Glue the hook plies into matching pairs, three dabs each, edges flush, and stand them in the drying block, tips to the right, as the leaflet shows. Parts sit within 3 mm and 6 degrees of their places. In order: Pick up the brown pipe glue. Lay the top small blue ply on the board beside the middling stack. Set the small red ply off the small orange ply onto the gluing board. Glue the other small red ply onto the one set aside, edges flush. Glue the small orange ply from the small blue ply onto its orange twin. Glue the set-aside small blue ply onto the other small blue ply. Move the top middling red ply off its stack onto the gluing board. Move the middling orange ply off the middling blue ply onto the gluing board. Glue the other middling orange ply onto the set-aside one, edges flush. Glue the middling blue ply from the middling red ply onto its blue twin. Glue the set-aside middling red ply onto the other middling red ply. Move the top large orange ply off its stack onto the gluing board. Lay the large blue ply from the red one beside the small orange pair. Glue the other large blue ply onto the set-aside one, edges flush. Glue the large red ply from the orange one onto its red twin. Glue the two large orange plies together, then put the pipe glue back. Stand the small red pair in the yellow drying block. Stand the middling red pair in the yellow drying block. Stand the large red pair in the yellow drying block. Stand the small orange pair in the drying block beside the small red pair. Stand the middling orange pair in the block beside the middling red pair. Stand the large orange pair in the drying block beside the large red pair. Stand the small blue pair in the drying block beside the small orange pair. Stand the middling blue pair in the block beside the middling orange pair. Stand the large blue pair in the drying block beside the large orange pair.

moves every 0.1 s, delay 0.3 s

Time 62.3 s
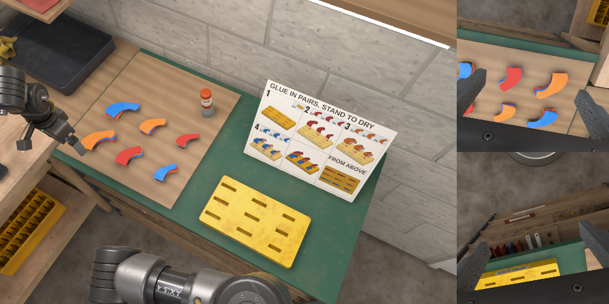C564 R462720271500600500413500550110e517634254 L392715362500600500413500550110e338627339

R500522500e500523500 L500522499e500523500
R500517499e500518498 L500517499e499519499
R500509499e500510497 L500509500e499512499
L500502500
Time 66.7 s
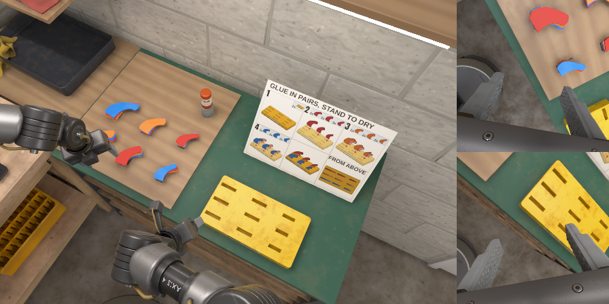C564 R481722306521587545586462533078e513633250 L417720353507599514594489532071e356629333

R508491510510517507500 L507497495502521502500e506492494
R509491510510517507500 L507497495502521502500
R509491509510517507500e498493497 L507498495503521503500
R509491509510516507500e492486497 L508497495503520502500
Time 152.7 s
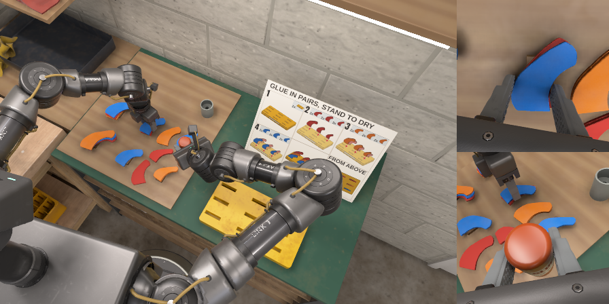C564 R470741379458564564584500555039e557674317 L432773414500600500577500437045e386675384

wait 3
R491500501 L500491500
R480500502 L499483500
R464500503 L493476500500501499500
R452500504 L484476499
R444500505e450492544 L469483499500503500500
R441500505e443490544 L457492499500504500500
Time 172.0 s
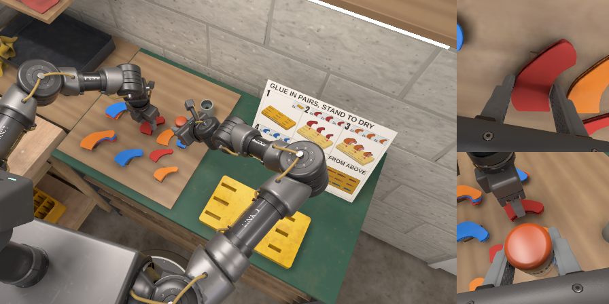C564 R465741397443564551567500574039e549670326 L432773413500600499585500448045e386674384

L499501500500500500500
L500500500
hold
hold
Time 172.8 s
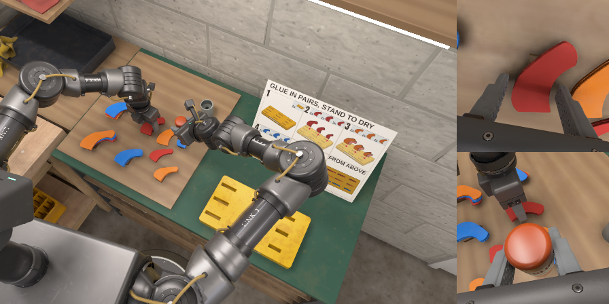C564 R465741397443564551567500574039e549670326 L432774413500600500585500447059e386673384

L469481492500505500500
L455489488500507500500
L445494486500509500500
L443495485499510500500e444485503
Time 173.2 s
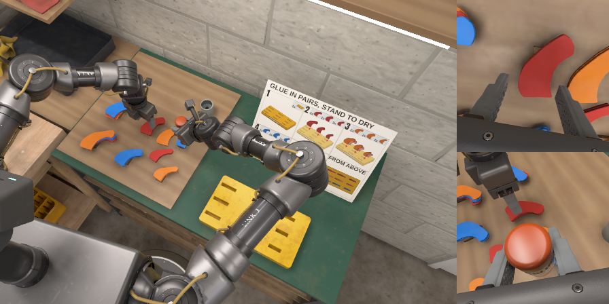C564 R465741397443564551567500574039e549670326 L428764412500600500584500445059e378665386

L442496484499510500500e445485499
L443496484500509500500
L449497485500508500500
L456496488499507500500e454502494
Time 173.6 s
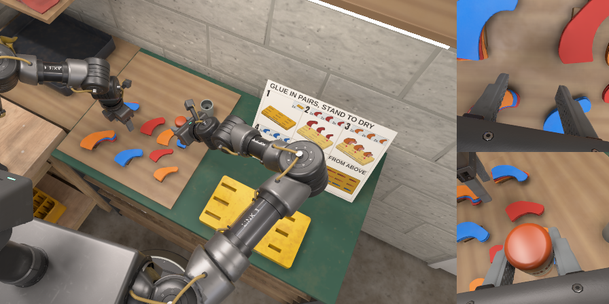C564 R465741397443564551567500574039e549669326 L407762407500600500576500435059e355659387

L467497492499506501500e465506495
L479499495e477503496
L491500498500502500500
L498499499
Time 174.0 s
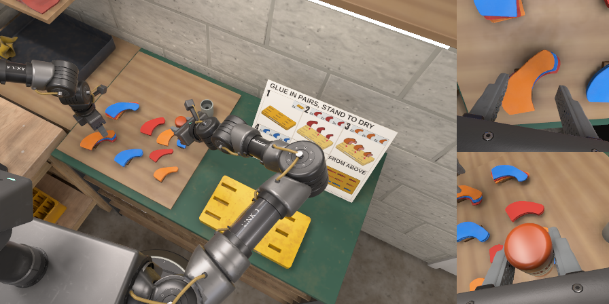C564 R465741397443564551567499574039e549670326 L388760401501600500569500427059e336659384

hold
hold
hold
L500509500
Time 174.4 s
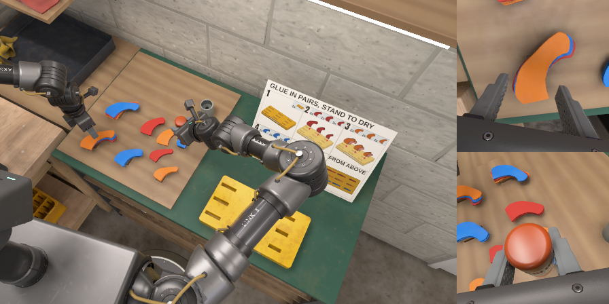C564 R465741397443564551567500574039e549670326 L384760400501600500567500425059e334659384

L500518500
L500525500
L500525501500500501500
L500521500
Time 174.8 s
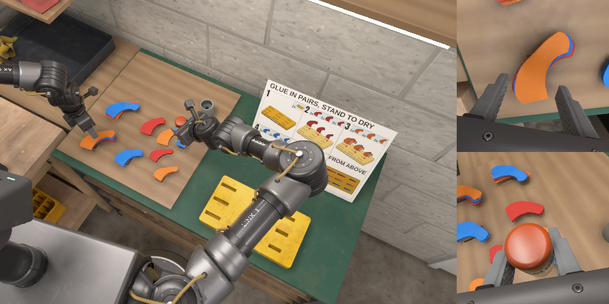C564 R465741397443564552567499574039e549670326 L384762400500600500567500426059e334661384

L500514500
R500499499 L499507499
hold
hold
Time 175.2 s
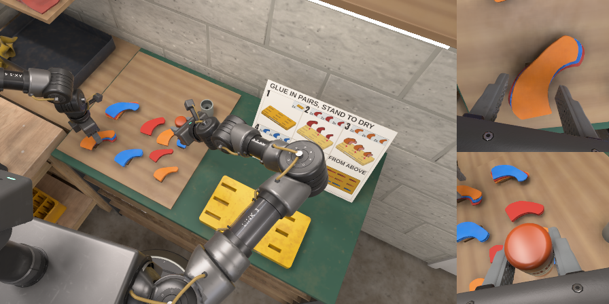C564 R465741397443564551567500574039e549670326 L384771400500600500567500426059e337667386

hold
L500500500500500500481
hold
hold
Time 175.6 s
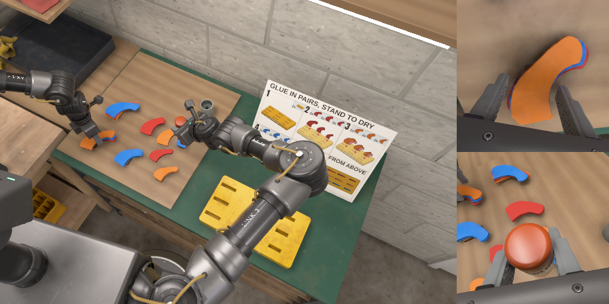C564 R465741397443564551567500574039e549670326 L384772400500600500567500426059e336667386

hold
hold
hold
L500500500500500500493
L500500500500500500504
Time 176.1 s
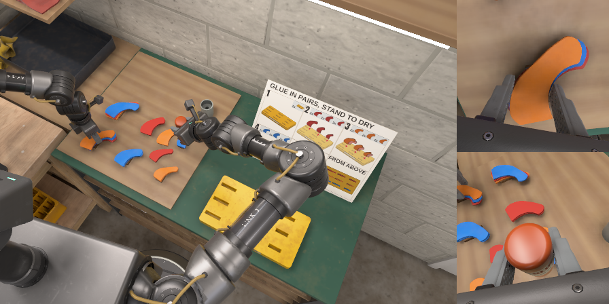C564 R465741397443564551567500574039e549670326 L384772400500600500567500425045e336667386

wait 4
L500491499
L501482500500499500500
L505476502500496500500
L509479503500493500500
L515487506500488500500
L521495508500484500500
L524500510500481500500
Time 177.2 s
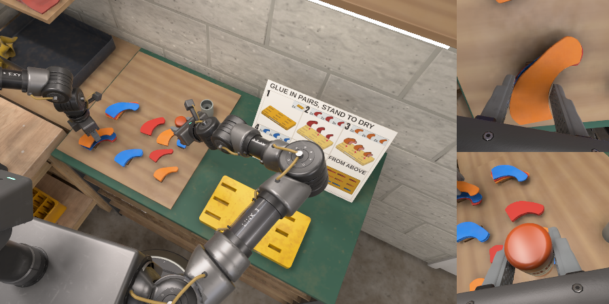C564 R465741397443564551567499574039e549670326 L385766401500600500569500428045e336663385

L526500510500480500500
L525500510500480500500e525504504
L526499510501480500500e526503503
L526499510501479500500e525503502
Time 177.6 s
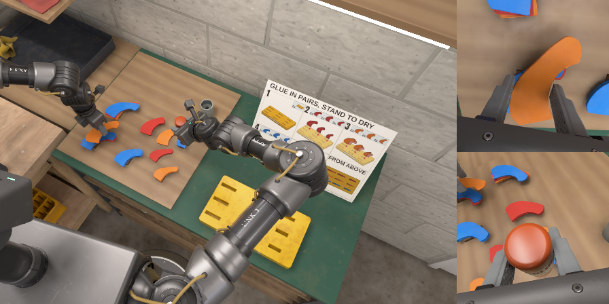C564 R465741397443564551567500574039e549670326 L393764404500600500584500445045e344664387

L525500510500480500500
L522500509500482500500
L519500507500485500500
L513500505501489500500
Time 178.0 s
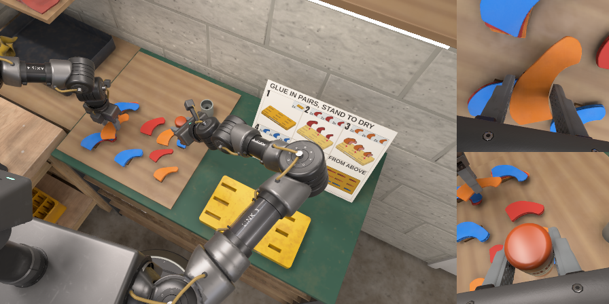C564 R465741396443564551567499574039e549670326 L403764408500600500596500471045e355666388

L508499504501493499500
L504499502
L502500501500499500500
hold
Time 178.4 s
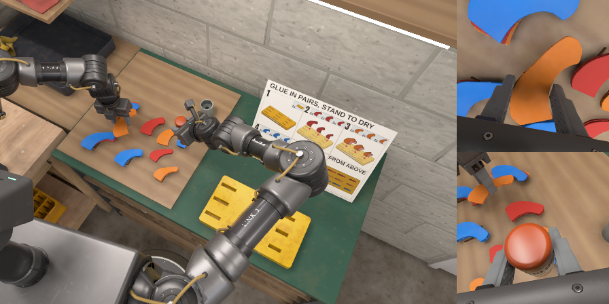C564 R465741397443564551567500574039e549670326 L410764411499600500599501489045e360667388

L500500499
hold
L500504499
L500513500
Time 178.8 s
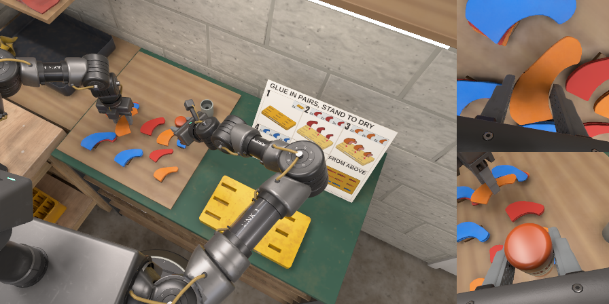C564 R465741397443564551567500574039e549670326 L411764412500600500600500491045e361668388

L500522499
L501528500
L501525500500499499500
L500519499
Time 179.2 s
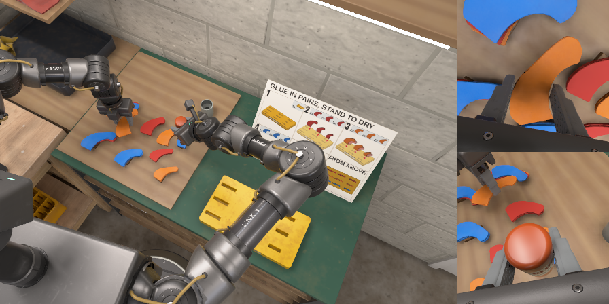C564 R465741396443564552567499574039e549670326 L411767411500600500600500491045e362671388

L499510499
L499504500
L500501500500500500514
hold
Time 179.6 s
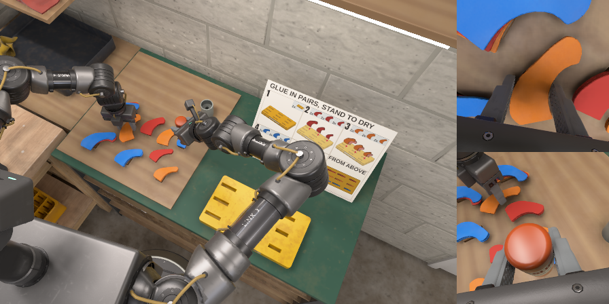C564 R465741397443564551567500574039e549670326 L411776411500600500600500492045e363677388

hold
hold
hold
hold
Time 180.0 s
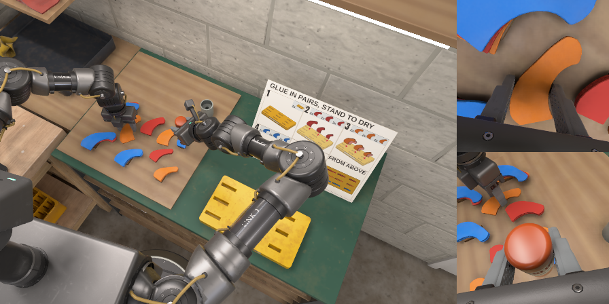C564 R465741397443564551567500574039e549670326 L411776411500600500600500492052e363677388

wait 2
L500490500
L499479500
L498469499500502500500
L496467498500504500500
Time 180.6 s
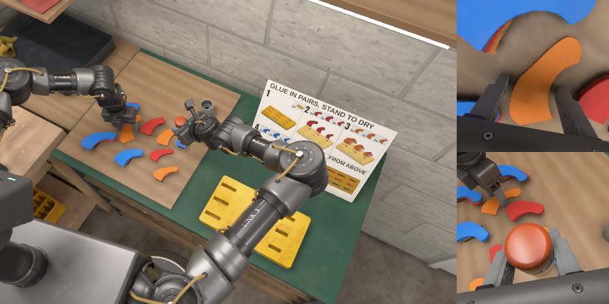C564 R465741397443564551567500574039e549670326 L411776411500600500600500492059e363676388

L492476496500509500500
L486487494500513500500e486485499
L481495493500518501500e482488499
L478497492500520500500e481488498
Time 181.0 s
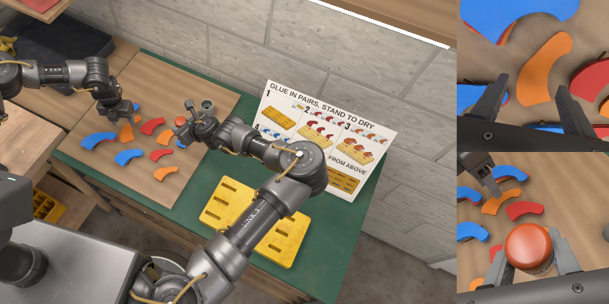C564 R465741396443564551567500574039e549670326 L410764411501600500599500486059e359668388

L477498491499521500500e479491498
L477498490499521500500
L478497491500521500500
L477498491500522500500
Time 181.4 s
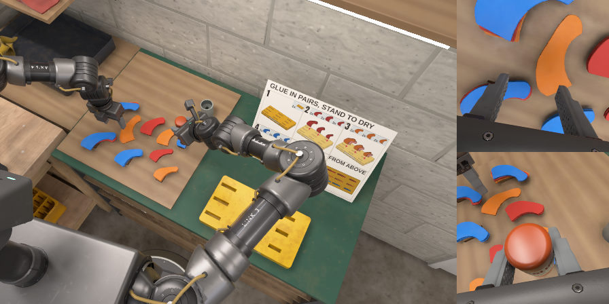C564 R465742397443564551567500574039e549670326 L401763408500600500592500461059e351664387

L477498491500522500500
L477498491500521500500
L480498491500519500500
L483498493500516500500
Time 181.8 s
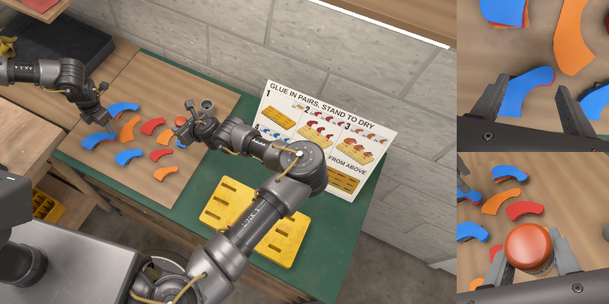C564 R465741397443564551567500574039e549670326 L393762404500600500576500435059e343661386

L488499495500512500500
L492499497500508500500
L496499498
hold
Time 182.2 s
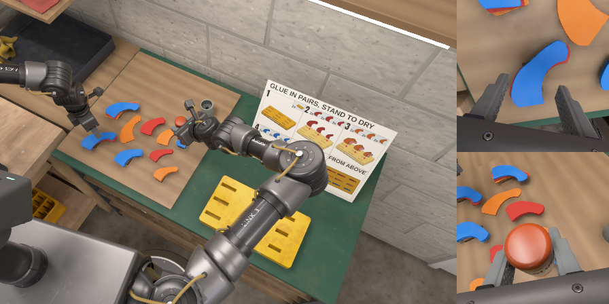C564 R465741396443564551567500574039e549670326 L386761401500600500560500420059e336659384

hold
hold
L500509499
L500518499
L500525499
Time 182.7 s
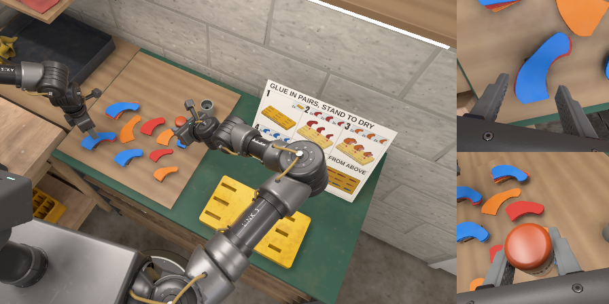C564 R465741397443564551567500574039e549670326 L385761400500600500557500418059e335659384

L500526500
L500521500e501519502
L500514500e498517501
L500506499
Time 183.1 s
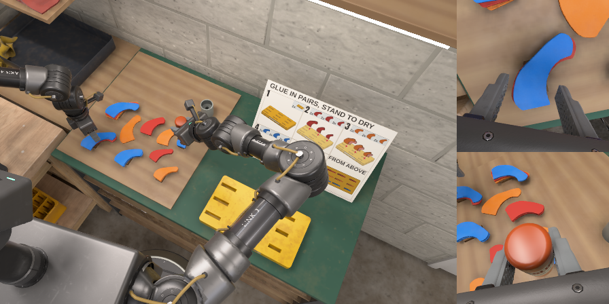C564 R465741397443564551567500574039e549670326 L385768400500600500557500418059e336665385

L500502499
hold
hold
L500500500500500500481
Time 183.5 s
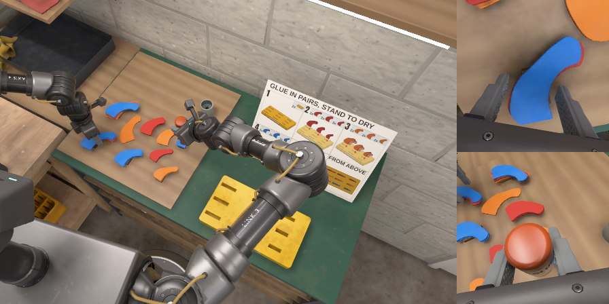C564 R465741397443564552567500574039e549670325 L385773400500600500557500418059e336670386

hold
hold
hold
hold
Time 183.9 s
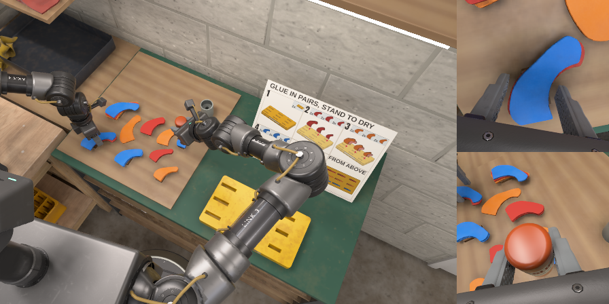C564 R465741397443564551567500574039e549670325 L385773400500600500557500418045e336670386

L500499500500500500493
L500499500500500500504
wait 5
L500490500
L501481499
L504475496500502500500
L509477490500505501500
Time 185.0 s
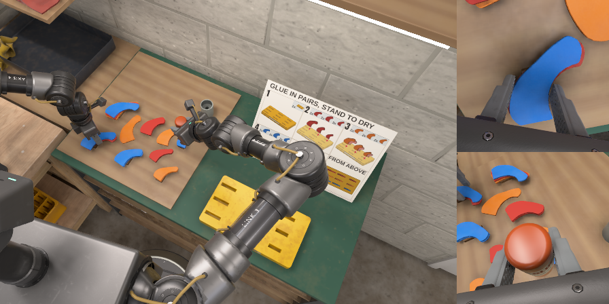C564 R465741397443564551567500574039e549670325 L385772400500600500557500418045e336669385

L518484484500510501500
L526493477500515500500
L533499471499519500500
L536500469499520500500
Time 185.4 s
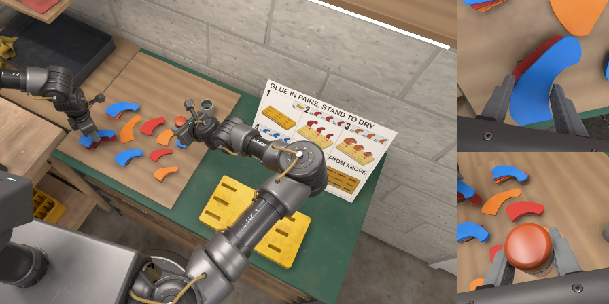C564 R465741396443564551567499574039e549670325 L388764397500600500552500414045e337663385

L538500467499521500500
L538500466500522500500e543496502
L538500466500522500500
L537499467500521499500
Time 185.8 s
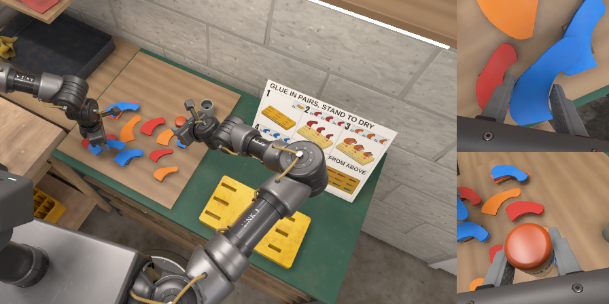C564 R465741397443564551567500574039e549670325 L402763386500600500527500404045e350663387

L537500467500521499500
L535500469500520500500
L531500472500517500500
L525499477499514500500
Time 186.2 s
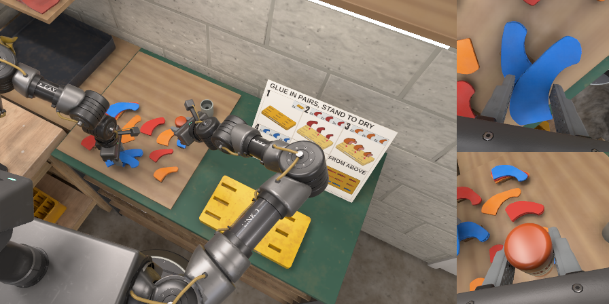C564 R465741397443564551567500574039e549670326 L417763373500600500497500400045e367662387

L517500484499510500500
L511500490500507500500
L505500495
L502499498500501499500
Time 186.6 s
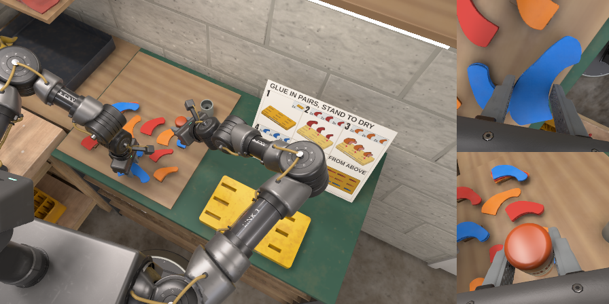C564 R465741396443564551567500574039e549670326 L428763363499600500477499403045e380663385

hold
hold
hold
L499509500
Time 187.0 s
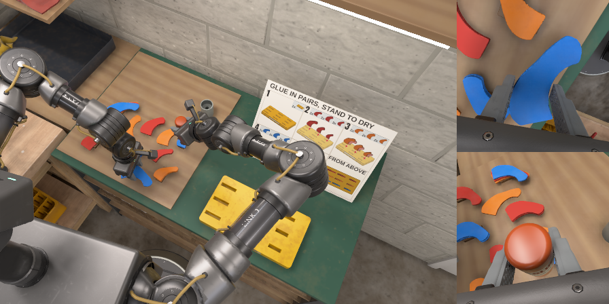C564 R465741397443564551567500574039e549670326 L429763362500600500474500403045e382663384

L499519499
L500527499
L500527500e508519499
L499522500e506514499
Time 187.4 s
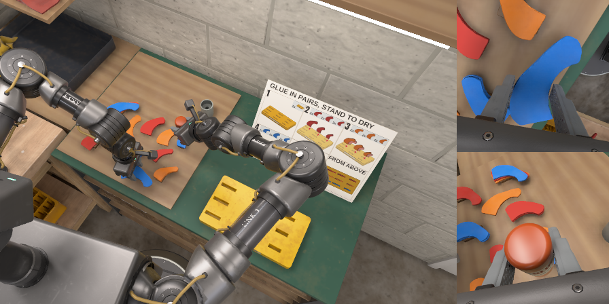C564 R465741396443564552567499574039e549670326 L429767362500600500474500403045e382666385

L500514500e504510499
L500507499e501506500
L499502500500500500514e500502500
Le499502500
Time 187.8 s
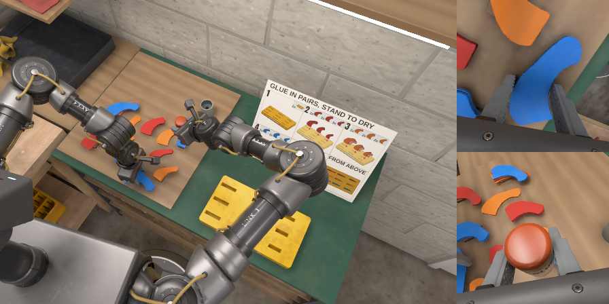C564 R465741397443564551567500574039e549670326 L429776362500600500474500403045e384672385

hold
L500500500
hold
hold
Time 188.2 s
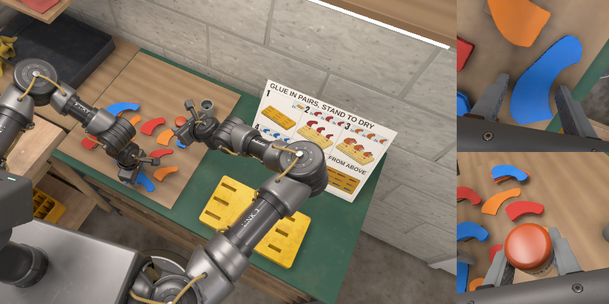C564 R465741397443564551567500574039e549670326 L429776362500600500474500403059e384673385

L500490500
L500481500
L499471503500499500500
L497469506500498500500
L494475517500495500500
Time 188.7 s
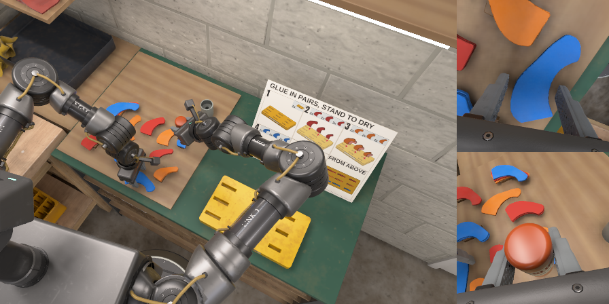C564 R465741397443564551567500574039e549670325 L429773362500600500474500403059e383670385

L489485528500492501500
L485494542500488501500
L482496551500485500500
L480498555500483500500e473497504
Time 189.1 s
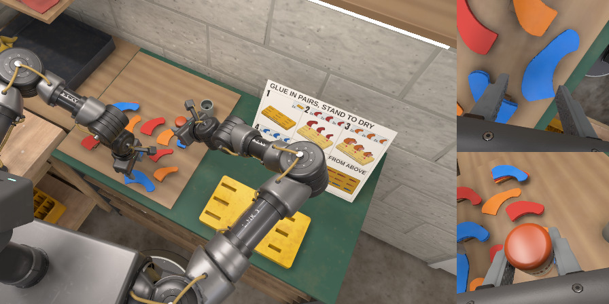C564 R465741396443564552567499574039e549670325 L427763368500600500480500402059e377663385

L479497556500483500500
L480497556501483500500
L479497557501483500500
L480497556501484500500
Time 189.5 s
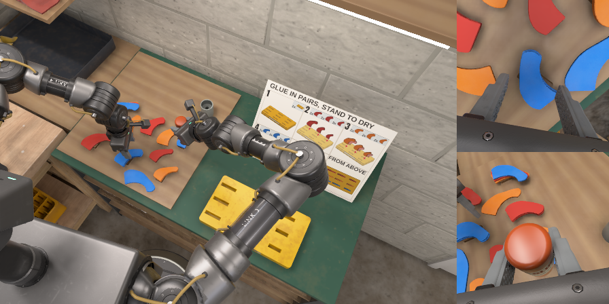C564 R465741397443564551567499574039e549669326 L419762389500600499502499400059e367661387

L480497556500484500500
L480498555500484500500
L481498552501484500500
L484498545501486500500
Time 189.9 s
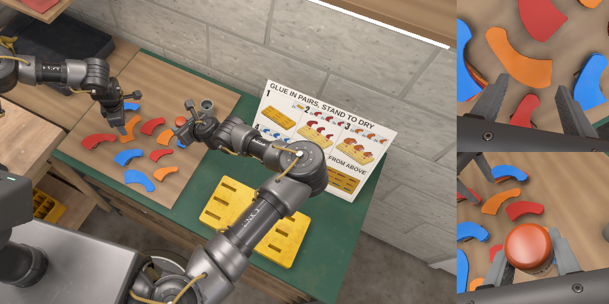C564 R465741397443564551567499574039e549670326 L411761412500600499525499403059e362663387

L487497537501489500500
L491498526501493500500
L494499517501495500500
hold
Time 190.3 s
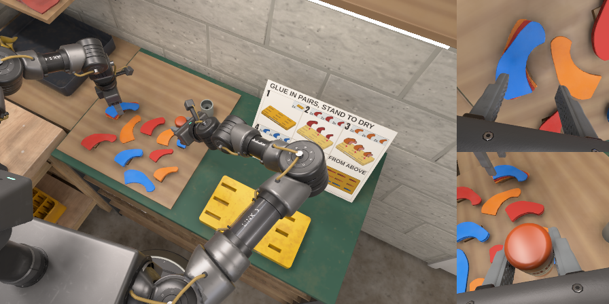C564 R465741397443564551567499574039e549670326 L404760430500600499543499410059e365666388

L499499502
hold
hold
L500509500
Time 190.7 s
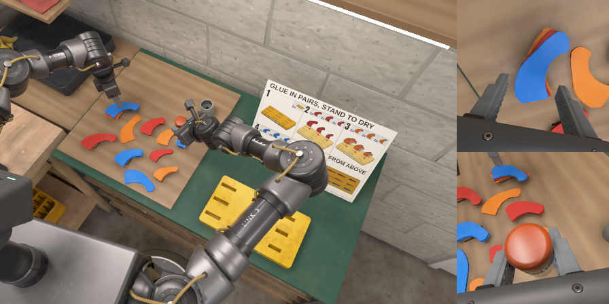C564 R465741397443564551567500574039e549670326 L402760434500600500547500412059e367667388

L500518501500500501500
L500526500
L501526500
L501521500
L500514500
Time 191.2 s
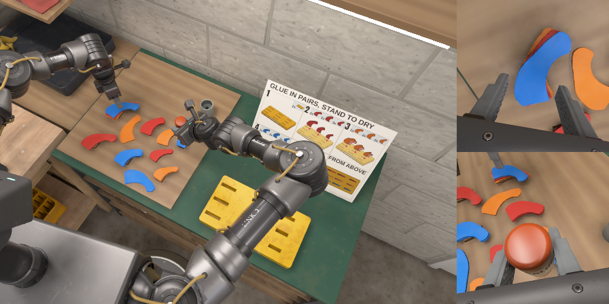C564 R465741396443564551567499574039e549670326 L402764434499600500547500412059e369672388

hold
hold
hold
L500500500
